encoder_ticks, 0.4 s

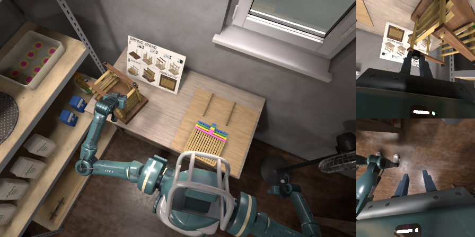R joints 74 94 -111 107 86 -58 -5, 268 -470 478, -8 8 -99, 31 -95 -10, 36. L joints 111 111 -79 115 87 -80 12, 354 546 839, 66 11 -75, -16 99 0, 20. Torso joints 393. Base. Camera 6 66 1850, 33 14 -93, 40 -92 0
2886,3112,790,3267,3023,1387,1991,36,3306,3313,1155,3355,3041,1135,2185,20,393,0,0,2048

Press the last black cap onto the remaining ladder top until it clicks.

2885,3111,789,3266,3023,1389,1992,36,3319,3393,1124,3344,3013,1157,2147,0,394,0,0,2048
